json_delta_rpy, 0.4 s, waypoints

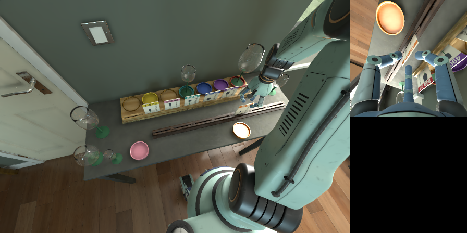R 326 -255 136, -7 0 -100, 100 0 -7, 32, tips 0 -24 146, 21 12 146, -21 12 146. Base. Head -14 62. Camera 34 195 717, 45 -11 -88, -24 -97 0

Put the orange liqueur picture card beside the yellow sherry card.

{"arm": {"position": {"x": 0.7, "y": -0.7, "z": -66.4}, "rotation": {"roll": 0.2, "pitch": 0.5, "yaw": 0.3}, "thumb": {"thumb_x": 0.0, "thumb_y": -0.4, "thumb_z": 0.2}, "index": {"index_x": 0.3, "index_y": 0.3, "index_z": 0.1}, "middle": {"middle_x": -0.7, "middle_y": 0.5, "middle_z": 0.2}}, "head": {"pan": 0.1, "tilt": 0.0}}
